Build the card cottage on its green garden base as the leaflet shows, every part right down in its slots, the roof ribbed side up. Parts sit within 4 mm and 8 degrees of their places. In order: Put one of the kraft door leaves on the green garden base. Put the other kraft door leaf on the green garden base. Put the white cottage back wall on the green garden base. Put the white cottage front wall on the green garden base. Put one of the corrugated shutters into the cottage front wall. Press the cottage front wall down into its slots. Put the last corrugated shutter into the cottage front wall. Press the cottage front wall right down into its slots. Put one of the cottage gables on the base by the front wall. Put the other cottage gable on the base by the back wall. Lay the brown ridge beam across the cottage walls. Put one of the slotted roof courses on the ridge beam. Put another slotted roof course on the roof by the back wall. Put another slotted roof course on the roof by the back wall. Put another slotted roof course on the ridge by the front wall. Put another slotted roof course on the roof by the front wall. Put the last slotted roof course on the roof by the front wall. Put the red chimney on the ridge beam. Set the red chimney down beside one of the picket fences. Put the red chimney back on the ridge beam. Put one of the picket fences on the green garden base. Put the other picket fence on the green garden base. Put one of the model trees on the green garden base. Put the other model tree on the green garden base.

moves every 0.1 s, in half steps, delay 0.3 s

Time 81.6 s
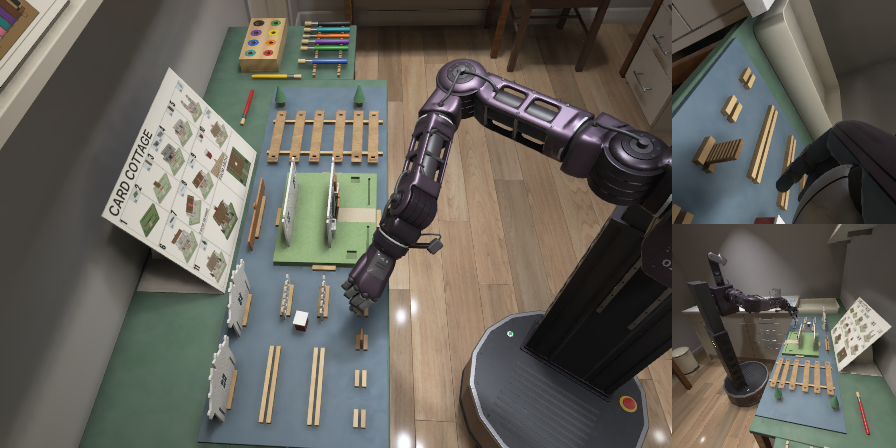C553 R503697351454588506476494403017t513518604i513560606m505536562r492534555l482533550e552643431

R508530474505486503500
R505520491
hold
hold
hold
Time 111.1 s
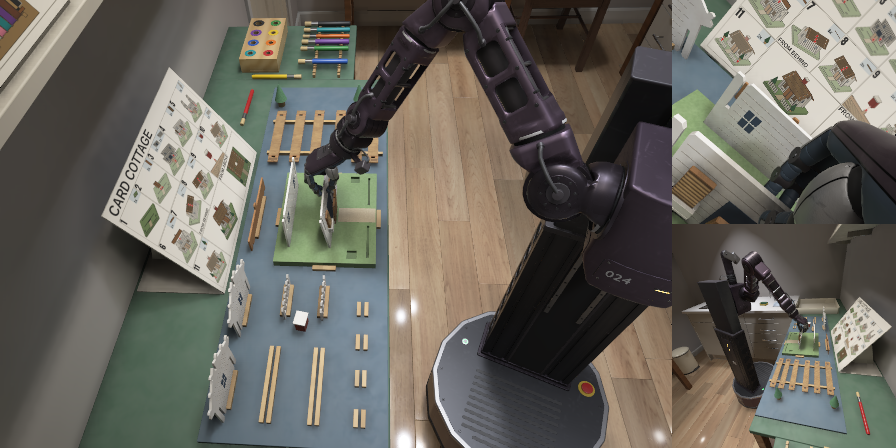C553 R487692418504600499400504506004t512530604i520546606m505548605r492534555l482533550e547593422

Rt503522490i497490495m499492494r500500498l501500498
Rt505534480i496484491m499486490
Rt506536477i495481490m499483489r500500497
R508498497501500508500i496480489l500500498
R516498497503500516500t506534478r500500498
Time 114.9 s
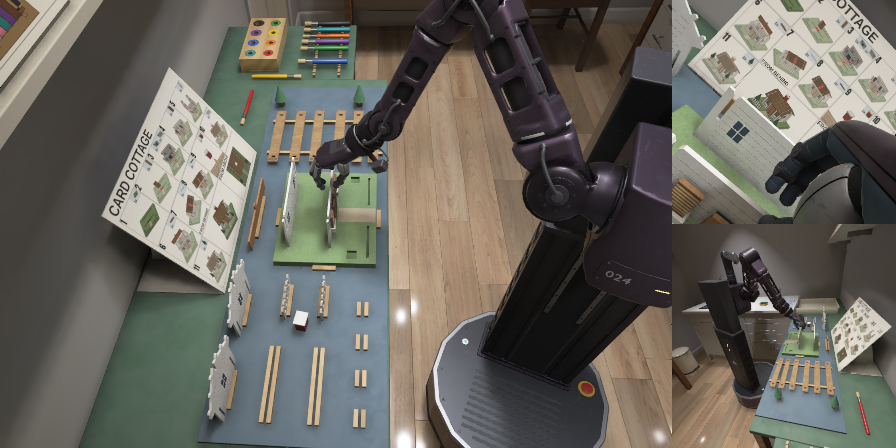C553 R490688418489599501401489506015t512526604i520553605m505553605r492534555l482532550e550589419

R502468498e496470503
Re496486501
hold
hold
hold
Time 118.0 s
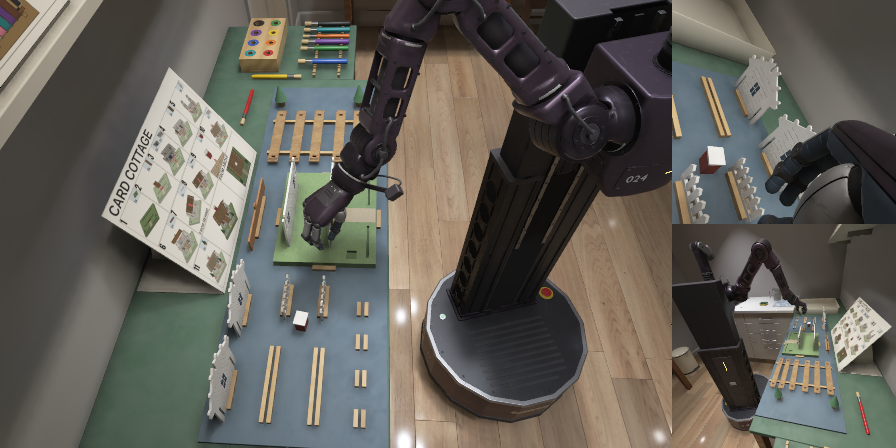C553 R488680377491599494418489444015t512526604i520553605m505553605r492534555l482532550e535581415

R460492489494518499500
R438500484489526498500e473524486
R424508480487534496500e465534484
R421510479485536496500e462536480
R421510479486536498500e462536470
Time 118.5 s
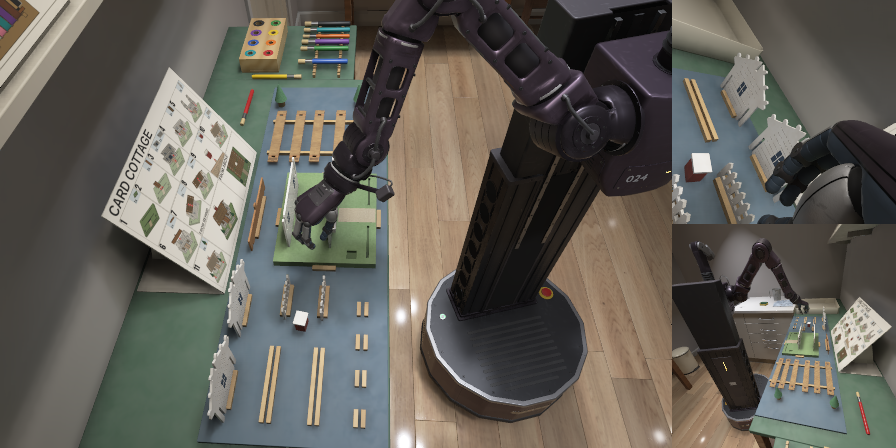C553 R481679375491599491412488454015t512526604i520553605m505553605r492534555l482532550e534582413

R421508479486536498500e464538466
R421508479487536496500e467538459
R421508479487536496500e468538453
R422510481488536498500e469540446
R428512482488534498500e472542442
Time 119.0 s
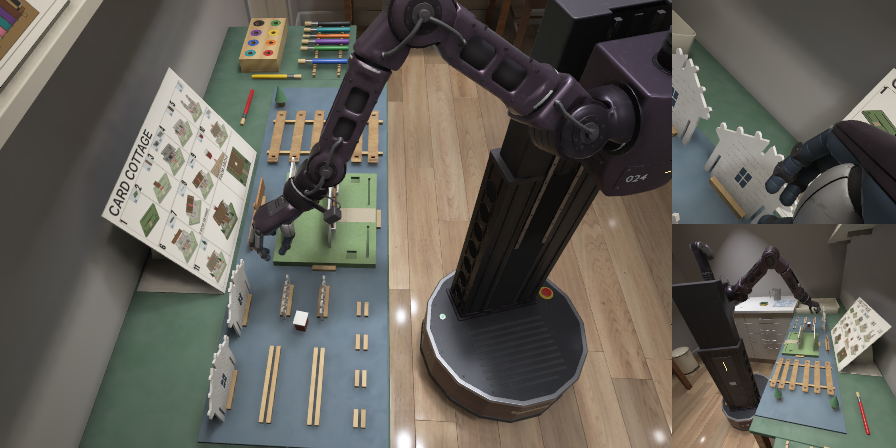C553 R463681370491598482403488480015t512526604i520553605m505553605r492534555l482532550e527589408

R449514484490524500500
R470514491494514501500
R489510496
R498504500500504502500
hold
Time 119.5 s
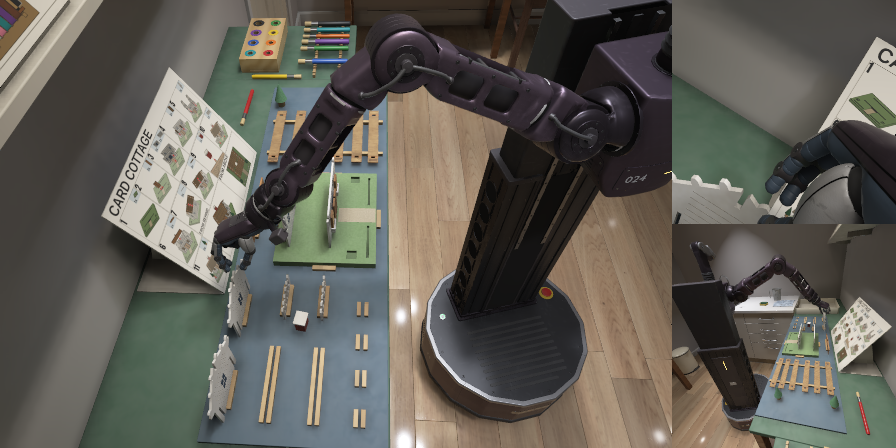C553 R447684366489596475401490506015t512526604i520553605m505553605r492534555l482532550e520598396

hold
hold
R502516500
R502534500e484534515
R502546498500500498500e481544517
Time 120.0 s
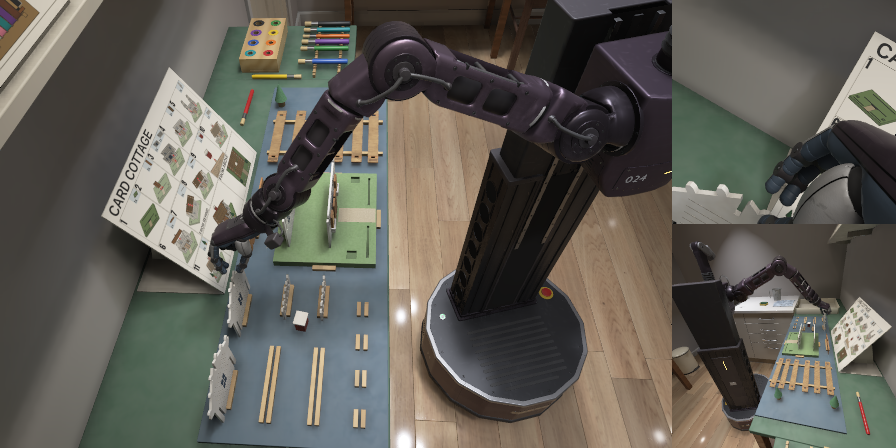C553 R445685366488596475401489509015t512526604i520553605m505553605r492534555l482532550e519600395

R502544500e484540513
R504528499e490526504
Re496512499
hold
Rt500504500i500494500m500495500
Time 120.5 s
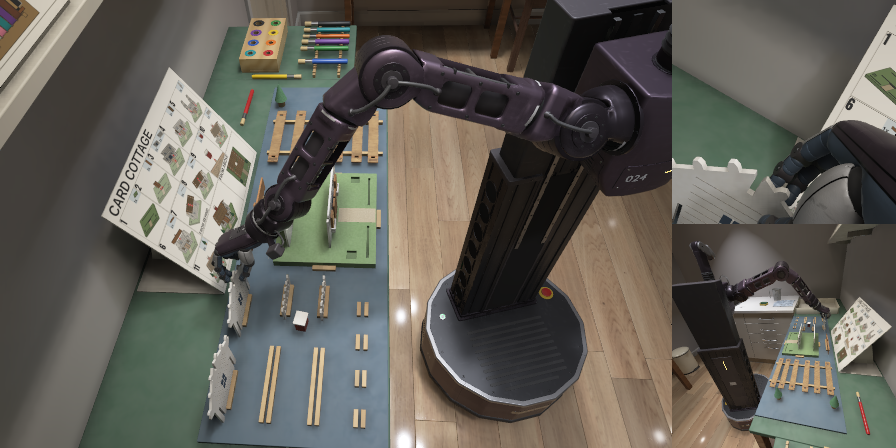C553 R445694366489596475401491509015t512526604i520553605m505553605r492534555l482532550e516607398

hold
Ri500494500m500495500
Rt500503501i499494500m500495500
Rt500503500i499494499m500495500
Rt500504500m500495500
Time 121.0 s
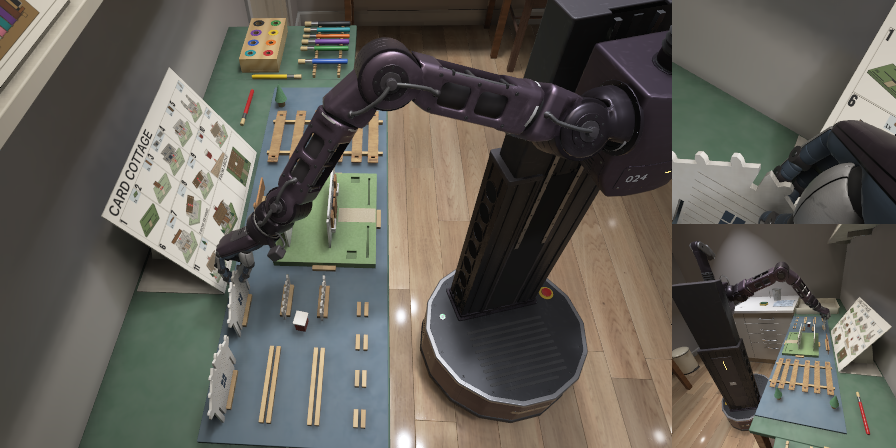C553 R445694366488596475401490509006t513529604i520547606m505548605r492534555l482532550e516607398

Rt501508497i499495498m500497498
Rt503523489i497489495m499491494r500500498l500501498
Rt505535479i495483491m499485489l501500498
Rt506536477i495480490m499483489r500500497l501500498
Rt506535478i494480489l501500498
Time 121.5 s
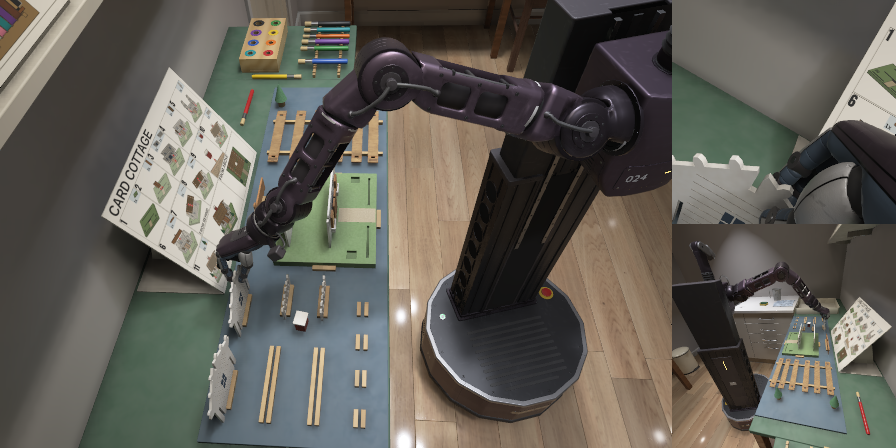C553 R445694366488596475401490509000t513532604i520543605m505544605r492534555l482533549e516607398

R502490500i494480489r500500498
R502482500r500500498l500500498
R502476500r500500498l500500498
R504476497
R504484497r499500498l500501498
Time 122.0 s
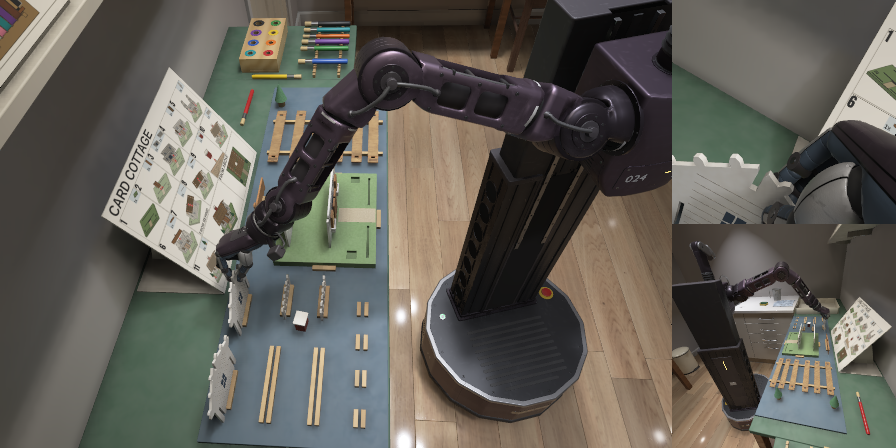C553 R445693366488596475401490509000t513533604i520543605m505544605r492534552l483533546e516607398

hold
hold
R502486500r500501499l500501499
R504470501
R508440509500504500500
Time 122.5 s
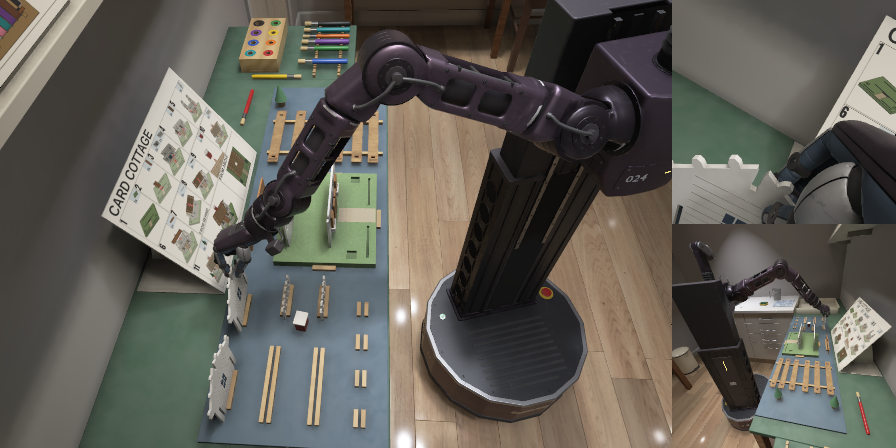C553 R445690366488596475401490509000t512533604i520543605m505544605r491533549l482534544e517604397

R513420516500510500500
R523408531500522502500r500501499
R532414545500530502500
R536428557500538500500
R537448561498540500500
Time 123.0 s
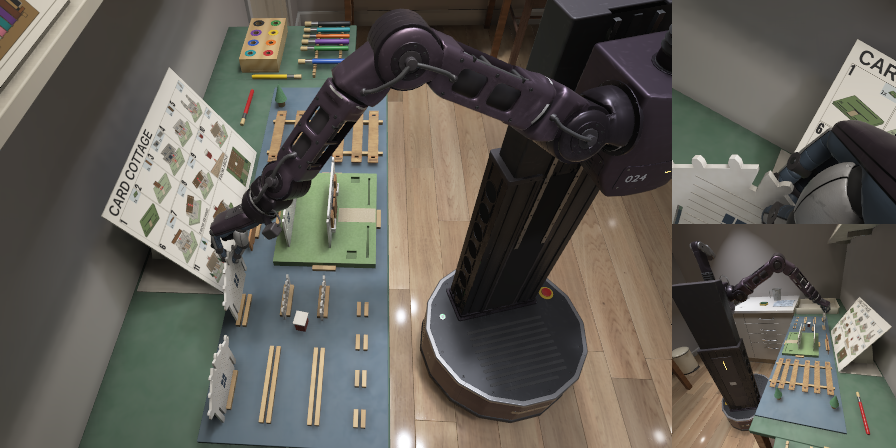C553 R447676369486596476402490516000t512533604i520543605m505544605r492535548l482535543e523591393

R539466560500540500500
R539478562500540500500
R539484564500540500500
R539486562500542500500
R539488562500542500500
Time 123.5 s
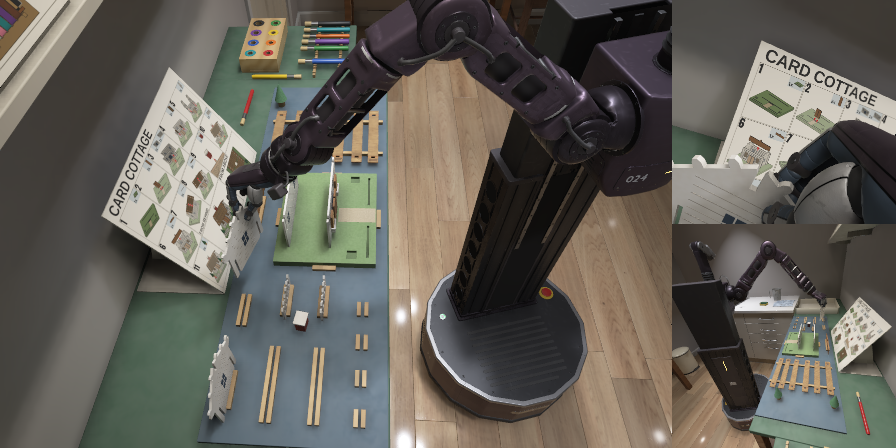C553 R455664384479596481412490546000t512533604i520543605m505544605r492535547l482535543e534578387

R539488560502540500500
R539488560502540500500
R539488562500540502500
R541488562500542502500
R539488564500540500500
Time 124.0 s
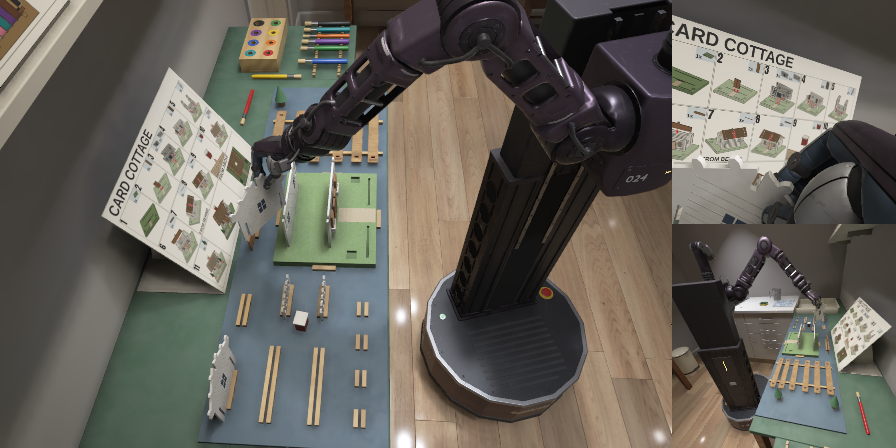C553 R463660399473596489433489573000t512533604i520543605m505544605r492535547l482535543e540575379

R539488562500540500500
R539488562500540500500e503494520
R539488560502540500500e502496512
R538490558500542500500e499500508
R536494559500540500500e494504501
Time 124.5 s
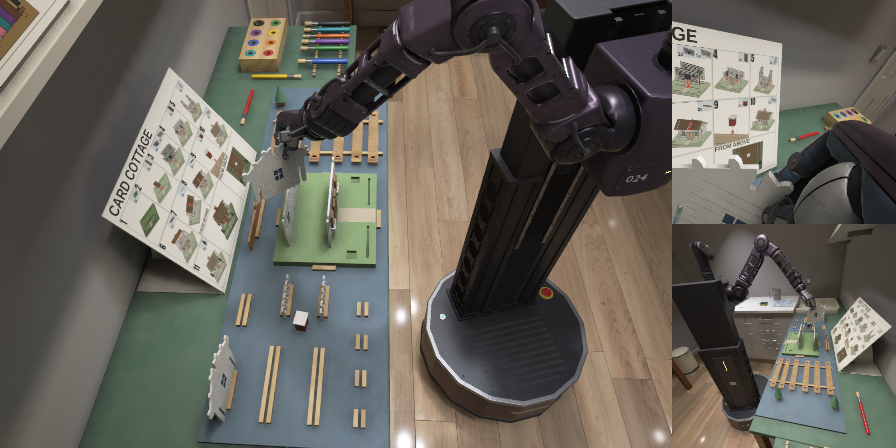C553 R472657415470595498461489592000t512533604i520543605m505544605r492535547l482535543e542572381

R537498561500540500500e489510498
R534504559502540500500e483514493
R534512557500538502500e477520496
R530524548500532502500
R525536538500526500500
